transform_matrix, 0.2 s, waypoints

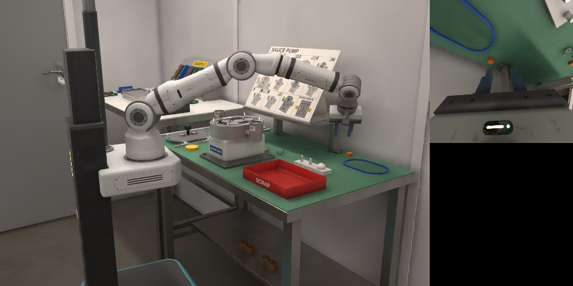R 750 -268 118, 29 45 -84, -83 56 2, 38. Base. Camera -307 -1525 529, 38 89 -27, 92 -40 -2
matrix: -0.480 -0.828 0.290 0.750 -0.694 0.561 0.451 -0.268 -0.536 0.015 -0.844 0.118; gripper: 0.038
base: 0.000 0.000 0.000

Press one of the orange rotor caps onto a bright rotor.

matrix: -0.572 -0.718 0.396 0.794 -0.588 0.696 0.411 -0.249 -0.571 0.002 -0.821 0.072
